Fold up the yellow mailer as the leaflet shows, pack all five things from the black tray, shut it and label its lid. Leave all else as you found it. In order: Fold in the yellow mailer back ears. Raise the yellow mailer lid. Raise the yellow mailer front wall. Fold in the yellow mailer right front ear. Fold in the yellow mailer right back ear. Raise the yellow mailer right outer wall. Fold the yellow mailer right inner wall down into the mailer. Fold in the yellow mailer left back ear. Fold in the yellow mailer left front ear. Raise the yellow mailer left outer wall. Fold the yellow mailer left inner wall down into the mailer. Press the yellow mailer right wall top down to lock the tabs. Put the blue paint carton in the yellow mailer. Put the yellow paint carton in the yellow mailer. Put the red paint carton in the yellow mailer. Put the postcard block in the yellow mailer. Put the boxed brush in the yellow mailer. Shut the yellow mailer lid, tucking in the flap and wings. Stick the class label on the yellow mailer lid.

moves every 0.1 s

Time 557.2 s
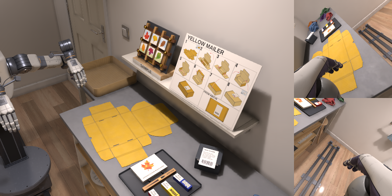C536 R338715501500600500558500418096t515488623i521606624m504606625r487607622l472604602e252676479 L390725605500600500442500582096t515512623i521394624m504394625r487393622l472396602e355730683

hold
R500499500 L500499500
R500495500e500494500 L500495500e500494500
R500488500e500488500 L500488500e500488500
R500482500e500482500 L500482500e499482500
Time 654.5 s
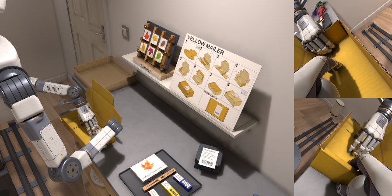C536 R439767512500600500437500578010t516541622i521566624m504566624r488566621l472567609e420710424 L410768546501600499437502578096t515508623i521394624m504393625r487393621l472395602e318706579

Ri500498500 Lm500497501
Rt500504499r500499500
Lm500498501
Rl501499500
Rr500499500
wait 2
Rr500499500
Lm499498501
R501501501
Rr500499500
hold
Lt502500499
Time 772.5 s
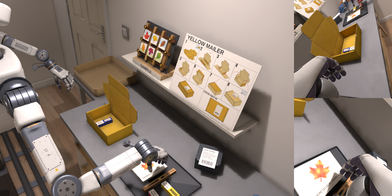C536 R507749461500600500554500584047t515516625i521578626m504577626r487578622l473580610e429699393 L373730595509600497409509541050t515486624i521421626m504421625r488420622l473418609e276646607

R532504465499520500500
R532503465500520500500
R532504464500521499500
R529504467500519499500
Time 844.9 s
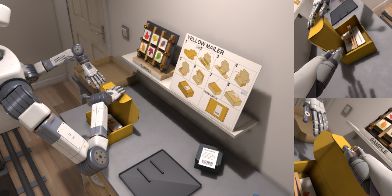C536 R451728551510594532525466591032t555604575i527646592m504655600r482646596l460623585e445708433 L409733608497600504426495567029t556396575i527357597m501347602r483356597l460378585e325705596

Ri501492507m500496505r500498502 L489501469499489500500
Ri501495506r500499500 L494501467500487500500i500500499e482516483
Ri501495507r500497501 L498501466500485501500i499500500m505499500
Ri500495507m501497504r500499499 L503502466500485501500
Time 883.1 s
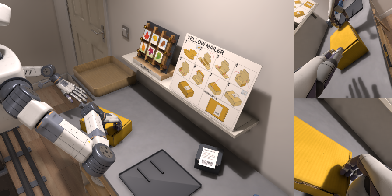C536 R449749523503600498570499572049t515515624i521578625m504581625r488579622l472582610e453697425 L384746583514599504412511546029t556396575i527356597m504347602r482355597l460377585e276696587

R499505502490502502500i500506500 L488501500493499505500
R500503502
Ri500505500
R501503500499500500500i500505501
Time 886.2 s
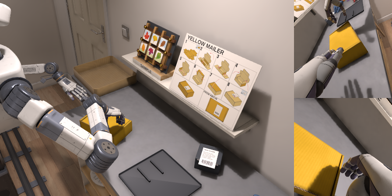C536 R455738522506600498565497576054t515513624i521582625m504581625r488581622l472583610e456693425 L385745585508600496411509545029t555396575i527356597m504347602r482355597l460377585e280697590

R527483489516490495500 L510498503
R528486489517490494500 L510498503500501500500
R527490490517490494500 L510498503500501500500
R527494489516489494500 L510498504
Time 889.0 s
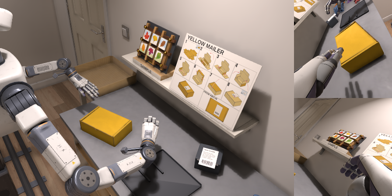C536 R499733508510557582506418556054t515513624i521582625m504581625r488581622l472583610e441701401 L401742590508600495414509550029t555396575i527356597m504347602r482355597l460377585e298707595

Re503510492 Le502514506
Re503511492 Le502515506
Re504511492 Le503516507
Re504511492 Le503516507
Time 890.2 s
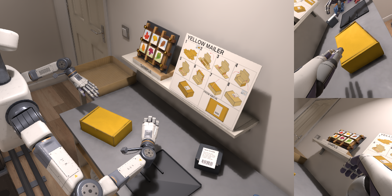C536 R499733508510557582506418556054t515513624i521582625m504581625r488581622l472583610e444711395 L401742590508600495414509550029t555396575i527356597m504347602r482355597l460377585e301721600

hold
hold
R500500500
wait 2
B500496500
B499487500
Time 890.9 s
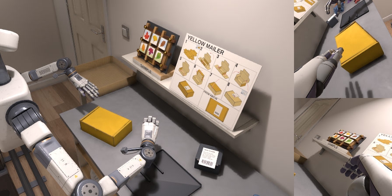C536 R499733508510557582506418556054t515513624i521582625m504581625r488581622l472583610e445711394 L401742590508600495414509550029t555396575i527356597m504347602r482355597l460377585e301721600

B499476500
B499466500
B499456500
B499448500
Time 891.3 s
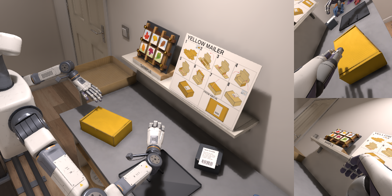C536 R507733497510557582506418556054t515513624i521582625m504581625r488581622l472583610e453711383 L409742579508600495414509550029t555396575i527356597m504347602r482355597l460377585e309721589

B498442500
B498438500
B498434500
B498432501
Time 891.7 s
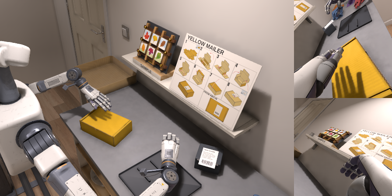C536 R523733475510557582506418556054t515513624i521582625m504581625r488581622l472583610e468711361 L424742557508600495414509550029t555396575i527356597m504347602r482355597l460377585e325721567

B498434501
B498435500
B498440500
B498445500
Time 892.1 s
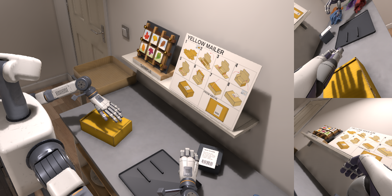C536 R539733452509557582506417556054t515513624i521582625m504581625r488581622l472583610e485711338 L441742533508600495414509550029t555396575i527356597m504347602r482355597l460377585e341721544

B499452500
B499461500
B499470500
R498499502500500500500 B500481500
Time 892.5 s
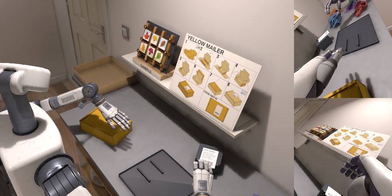C536 R550733437509556582506417556054t515513624i521582625m504581625r488581622l472583610e495711324 L452741519507600495414509550029t555396575i527356597m504347602r482355597l460377585e352721530

B500491500
hold
hold
hold
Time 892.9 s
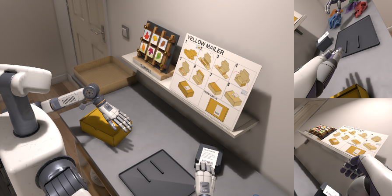C536 R551733436509556582506417556054t515513624i521582625m504581625r488581622l472583610e497711322 L452742518508600495414509550029t555396575i527356597m504347602r482355597l460377585e353721528

hold
hold
R512513505500498500500t500510500i500490500m500491500r500490500l500492500
R522525512501496500500t500503500i500498500m500499500r500495500l500495500
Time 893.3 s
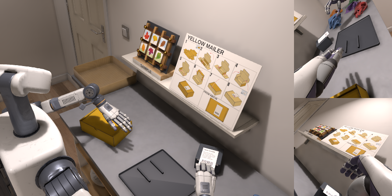C536 R552734436509556582506417556050t515515624i521579625m504579625r488579622l472581610e497712323 L452741517508600495414509550029t555396575i527356597m504347602r482355597l460377585e353721528

R528532521501495500500t500507500i500497500m500499500r500495500l500495499
R526531526501496500500i500495500m500495500r500496500l500497500
R523528530500497500500i500495500m500495500l500496500
R518525530500497500500t500503500i500495500m500495500
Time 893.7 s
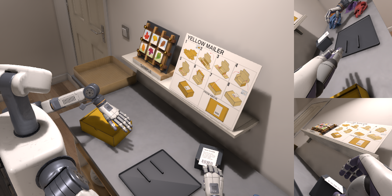C536 R562746445503555583503417555037t515521624i521573625m504574625r488572622l472575609e503720342 L453742517507600495414509550029t555396575i527356597m504347602r482355597l460377585e353721528

R511515521t500501500i500499500m499500500l500498500
R505507509t500505499i500497499m500499499
R501501501t500501500i500499500m500499500
Rt500504500i500497500m500498500
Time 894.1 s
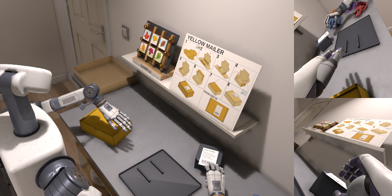C536 R565750451502555583502417555032t515524624i521570625m504572625r488571622l472573609e505722351 L453742518508600495414509550029t555396575i527356597m504347602r482355597l460377585e353721528

Rt500499500i500501500m500501500
Rt500505499i500498500m500499500
R501501502t500498500i500501500
R501503510
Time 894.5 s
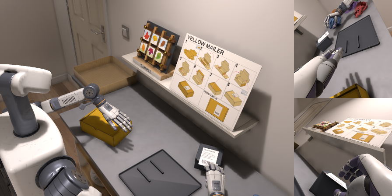C536 R565750451502555583502417555029t515526623i521569625m504571625r488571622l472573609e505722351 L453742518508600495414509550029t555396575i527356597m504347602r482355597l460377585e353721528

R502505520
R503505525502501500500
R504503524503501499500
R504502522505501499500
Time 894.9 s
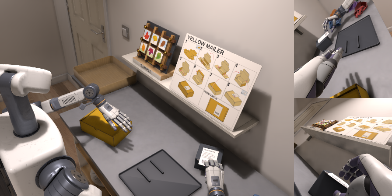C536 R566752460503553585502415553032t515523624i521570625m504571625r488571622l472573609e506724360 L453742518508600495414509550029t555396575i527356597m504347602r482355597l460377585e353721528

R504500520505500500500
R502501513
R501500506501500500500
hold
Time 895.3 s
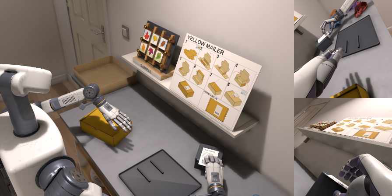C536 R567752465503550587502413550032t515523624i521570625m504571625r488571622l472573609e507724367 L453742518508600495414509550029t555396575i527356597m504347602r482355597l460377585e353721528

hold
Rt500504500i500496500m500496500r500494500l500495500
hold
Ri500496500m500495500r500494500l500495500
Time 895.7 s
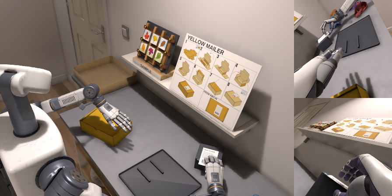C536 R567752465503549587502413549027t515526624i521567625m504568625r488567622l472569609e507724367 L453742517508600495414509550029t555396575i527356597m504347602r482355597l460377585e353721528

Rt500503500i500496500m500496500r500494500l500495500
Ri500496500m500496500r500494500l500494500
Rt500503500i500496500m500495500r500494500l500494500
Rt500503500i500496500m500495500r500494500l500494500
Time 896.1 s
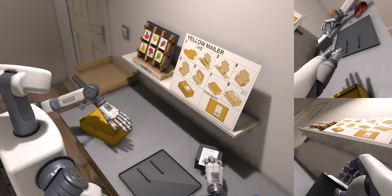C536 R567752465503549587502413549019t515529624i521563625m504563625r488560622l472563609e507724367 L453742517508600495414509550029t555396575i527356597m504347602r482355597l460377585e353721528

Rt500503500i500496500m500495500r500494500l501494500
Rt499503500i500496500m500495500r500494499l501494500
Rt499504500i500496500m500495500r500495499l500494500
Rt500504500i500496500m500495500
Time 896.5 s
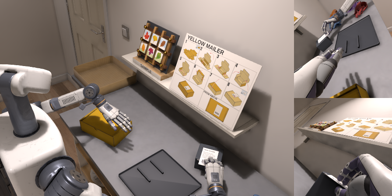C536 R567752465503549587502413549009t515533624i521558625m504556625r488553622l472555610e507724367 L453742517508600495414509550029t555396575i527356597m504347602r482355597l460377585e353721528

Rt500504500i500495500m500495500r499500500
Rt500504500i500495500m500495500r500501500
Rt500504500i500495500m500500499
Rt500505500i500497500m500501499
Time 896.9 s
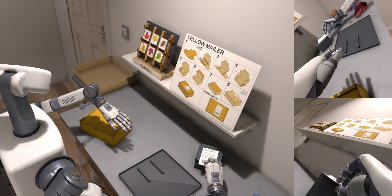C536 R567752465503549587502413549003t515536625i521553626m504554626r487553622l472553610e507724367 L452742517508600495414509550029t555396575i527356597m504347602r482355597l460377585e353721528

Rt500502499m500497499l500496500
Rt501506498i499496498m500495499r500499500
Rt501510497i499493497m500494499
Rt501512496i499493497
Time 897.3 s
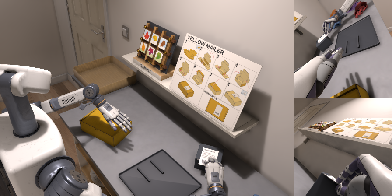C536 R567751465503549587502413549001t515537624i521553626m503553626r488553622l472549610e507724367 L452742517508600495414509550029t555396575i527356597m504347602r482355597l460377585e353721528

Rm501495498r500499499
hold
Rt501508497i499492497
hold
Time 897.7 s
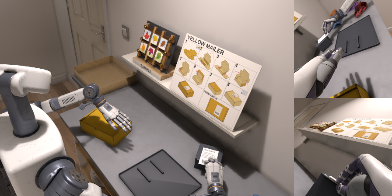C536 R567751465503549587502413549000t515539624i521553626m504553626r488551621l472549610e507724367 L452742517508600495414509550029t555396575i527356597m504347602r482355597l460377585e353721528

hold
R499496495498500500500
R498489489497500500500
R498481482496500500500
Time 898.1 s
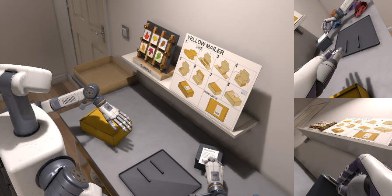C536 R567750464503551586502414551000t515539623i520552625m504552625r488551621l472549610e507724364 L453742518508600495414509550029t555396575i527356597m504347602r482355597l460377585e353721528

R497474477496500500500
R496469478497500500500
R496469479497500500500
R496467476
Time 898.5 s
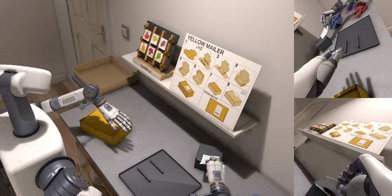C536 R566739455503555584502416555000t515540623i520551625m504551625r488551621l472549610e508718349 L453742517508600495414509550029t555396575i527356597m504347602r482355597l460377585e353721528

R495467474
R496478481
R498491492
hold
